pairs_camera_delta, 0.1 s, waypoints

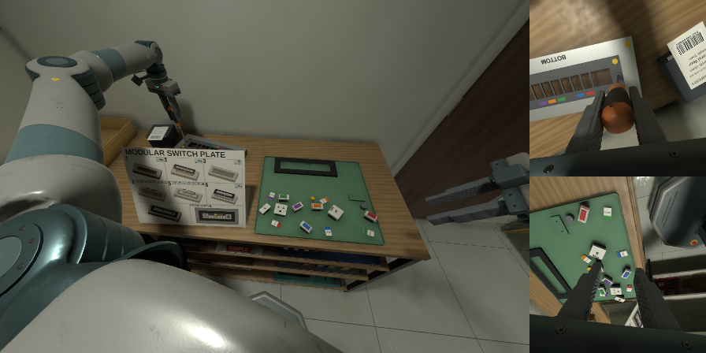R 411 81 439, -38 43 82, -45 69 -57, 46. L -412 -271 842, 0 64 77, -91 -31 26, 32. Base. Head 27 50. Camera 671, 0 -64 -77

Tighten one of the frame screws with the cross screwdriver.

R: position x=+0 y=+0 z=+0 rotation rx=+0.1 ry=+0.0 rz=+0.5 | L: position x=+0 y=+2 z=+2 rotation rx=-0.1 ry=+23.1 rz=+27.6 grip=-10 | base forward=+0 left=+0 turn_left=+0.0 | head pan=-0.7 tilt=-0.3
